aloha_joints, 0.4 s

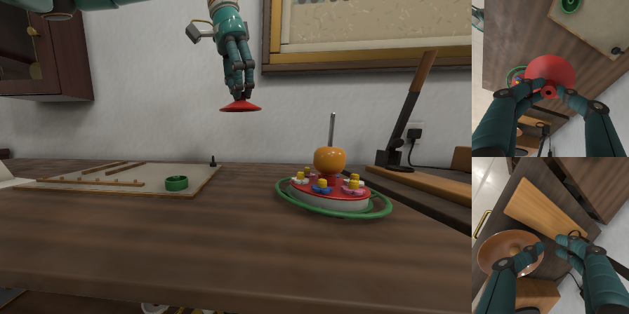R joints 131 66 -100 63 -56 68 134, 694 -243 159, 25 31 -92, 37 85 39, 15, tips 0 -17 145, 12 16 147, -12 16 147. L joints 132 87 -77 111 -68 89 105, 485 229 223, 15 -14 -98, 65 76 -1, 14, tips 0 16 144, 12 -15 146, -12 -16 146. Torso joints 366. Base. Head 31 10. Camera 172 48 145, 84 51 -17, 52 -85 0
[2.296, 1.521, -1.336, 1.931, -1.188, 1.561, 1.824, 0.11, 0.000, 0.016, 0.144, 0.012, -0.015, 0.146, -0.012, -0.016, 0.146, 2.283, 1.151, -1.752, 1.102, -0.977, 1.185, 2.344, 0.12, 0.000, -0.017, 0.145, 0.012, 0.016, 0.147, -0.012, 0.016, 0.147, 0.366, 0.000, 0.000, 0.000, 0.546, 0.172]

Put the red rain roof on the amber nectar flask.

[2.358, 1.194, -1.332, 1.751, -1.217, 1.563, 1.977, 0.00, 0.000, 0.001, 0.138, 0.012, -0.004, 0.141, -0.012, -0.005, 0.141, 2.284, 1.152, -1.752, 1.103, -0.977, 1.185, 2.344, 0.12, 0.000, -0.017, 0.145, 0.012, 0.016, 0.147, -0.012, 0.016, 0.147, 0.366, 0.000, 0.000, 0.000, 0.544, 0.172]
